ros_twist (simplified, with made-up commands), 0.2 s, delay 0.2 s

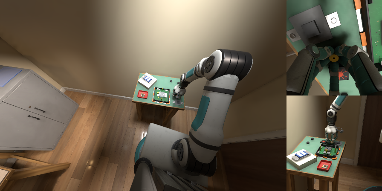R 562 46 27, 0 0 -100, 91 41 0, 15, tips 0 -15 147, 14 -5 148, 9 12 148, -9 13 148, -16 -5 147. Camera 7 208 834, 48 16 -86, 31 -95 0

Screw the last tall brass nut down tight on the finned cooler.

twist: {linear: {x: 0.000, y: 0.003, z: 0.012}, angular: {x: 0.00, y: 0.00, z: 0.00}}
gripper: {position: 0.000}
thumb: {thumb_x: 0.000, thumb_y: 0.033, thumb_z: -0.017}
index: {index_x: -0.040, index_y: 0.013, index_z: -0.021}
middle: {middle_x: -0.022, middle_y: -0.032, middle_z: -0.021}
ring: {ring_x: 0.027, ring_y: -0.035, ring_z: -0.021}
little: {little_x: 0.039, little_y: 0.013, little_z: -0.022}
